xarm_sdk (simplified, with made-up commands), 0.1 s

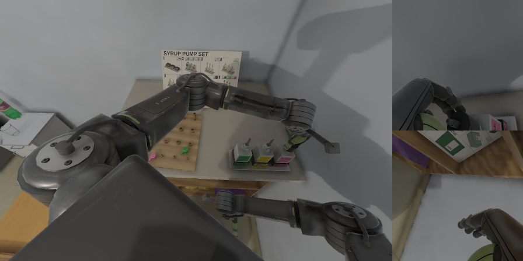R 241 -76 686, -36 -56 -75, 91 -4 -40, 96, tips 15 -12 123, 21 106 124, 4 106 125, -13 107 122, -28 104 102. L 531 -71 943, -1 0 -100, -90 44 1, 32, tips 16 -23 124, 24 -70 125, 6 -69 125, -10 -41 64, -21 -39 58. Base. Head 37 53. Camera 83 45 1418, 47 36 -80, 61 -79 0
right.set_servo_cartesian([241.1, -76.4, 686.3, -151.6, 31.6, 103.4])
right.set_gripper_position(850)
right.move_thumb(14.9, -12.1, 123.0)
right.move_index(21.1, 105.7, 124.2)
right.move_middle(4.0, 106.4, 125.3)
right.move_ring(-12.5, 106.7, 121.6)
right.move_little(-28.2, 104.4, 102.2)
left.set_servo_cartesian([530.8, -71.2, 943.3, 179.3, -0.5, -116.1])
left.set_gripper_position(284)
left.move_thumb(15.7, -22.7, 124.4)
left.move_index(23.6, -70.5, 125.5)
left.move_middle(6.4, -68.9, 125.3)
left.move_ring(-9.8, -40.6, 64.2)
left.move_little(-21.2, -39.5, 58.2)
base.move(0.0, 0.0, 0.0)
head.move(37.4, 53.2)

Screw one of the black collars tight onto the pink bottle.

right.set_servo_cartesian([241.1, -76.5, 686.4, -151.6, 31.7, 103.4])
right.move_thumb(14.9, -12.0, 123.1)
right.move_index(21.1, 105.6, 124.3)
right.move_ring(-12.6, 106.7, 121.6)
left.set_servo_cartesian([530.2, -71.3, 944.4, 179.6, -1.2, -138.0])
left.set_gripper_position(151)
left.move_thumb(15.7, -37.5, 120.8)
left.move_index(22.6, -61.4, 123.5)
left.move_middle(6.4, -62.8, 123.7)
left.move_ring(-9.8, -40.6, 61.3)
left.move_little(-20.4, -40.1, 55.9)
base.move(0.1, 0.1, 0.0)
